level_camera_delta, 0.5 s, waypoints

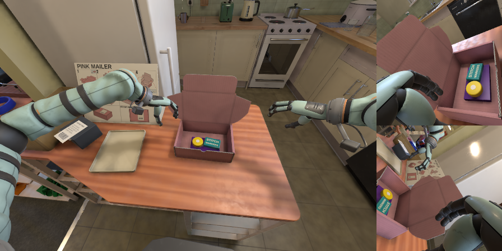R 288 323 326, -20 90 40, -77 -39 50, 52, tips 13 7 104, 18 72 105, 4 72 105. L -85 372 385, 12 99 -9, -81 4 -59, 52, tips 13 -7 104, 18 -72 105, 4 -72 105. Base. Head 9 38. Camera 1347, -2 73 69, 100 2 0

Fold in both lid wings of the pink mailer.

R487501517512477501501t500500500i500500500m500499500 L483486513521531487499t500500500i499500500m500501500 B500500500
